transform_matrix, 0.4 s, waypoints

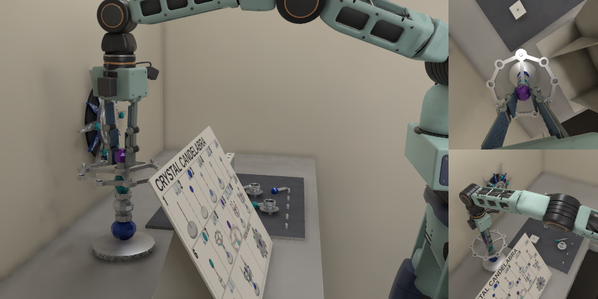R 704 114 1010, 0 0 -100, -95 31 0, 29. Base. Camera 337 1082 1268, 15 -96 -23, -99 -16 2
matrix: -0.305 -0.952 -0.001 0.704 -0.952 0.305 -0.001 0.114 0.001 0.001 -1.000 1.010; gripper: 0.029
base: 0.000 0.000 0.000

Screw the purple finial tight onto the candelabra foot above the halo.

matrix: -0.310 -0.951 -0.001 0.704 -0.951 0.310 -0.002 0.114 0.002 0.001 -1.000 1.010; gripper: 0.048
